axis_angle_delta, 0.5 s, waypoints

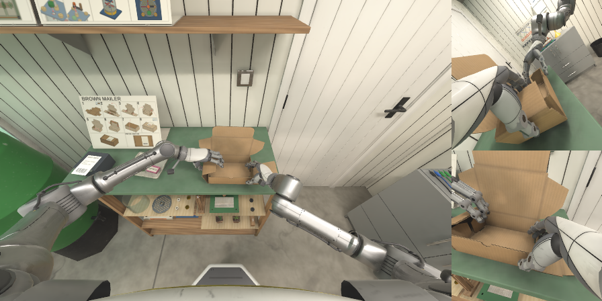R 533 -107 51, 12 53 -84, 99 -8 9, 71, tips 15 31 136, 25 118 131, 6 117 133, -13 123 127. L 573 66 83, 11 -41 -90, -6 90 -42, 85, tips 10 1 134, 25 -100 136, 6 -100 135, -11 -100 132. Base. Head 0 48. Camera 133 0 695, 67 0 -74, 0 -100 0

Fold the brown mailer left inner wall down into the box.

right position: 0.0 0.1 -0.3; rotation: 0.43 0.87 0.22 1.0; gripper: 7.1; thumb: 0.0 0.1 0.0; index: 0.0 0.0 0.0; middle: -1.0 0.2 -0.1; ring: 1.0 -1.0 0.1
left position: 0.1 -0.5 0.1; rotation: -0.11 0.92 -0.38 2.2; gripper: 8.2; thumb: 0.1 -0.4 0.0; index: 0.0 0.0 0.0; middle: 0.0 0.0 0.0; ring: 0.0 0.0 0.0
base: 0.0 0.0 0.0
